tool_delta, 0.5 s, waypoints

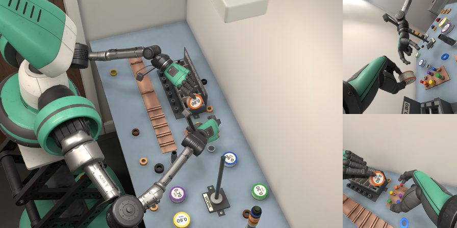R 103 1399 990, -29 73 62, 91 0 42, 75, tips 15 2 124, 24 91 125, 7 91 125, -10 40 64, -21 39 57. L 74 1375 1110, 63 75 -20, -35 51 78, 10, tips 15 -28 124, 16 -62 126, 6 -45 63, -10 -42 56, -22 -41 51. Base. Camera 1540, 0 80 60, 100 0 0

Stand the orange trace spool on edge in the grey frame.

R397371424495457509501t500500500i500500500m500500500r500500501l501500502 L488545508467499530490t501488497i502511497m500500500r500500500l500500500
